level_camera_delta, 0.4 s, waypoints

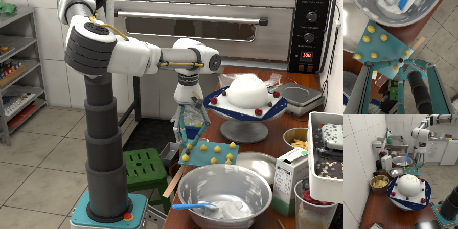R 45 716 1203, 0 100 0, -99 0 17, 20, tips 0 -17 200, 14 8 200, -14 9 200. Base. Camera 1628, 0 46 89, 100 1 0

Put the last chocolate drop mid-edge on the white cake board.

R500505500500500500501t500500500i501501500m499500500 B500500500
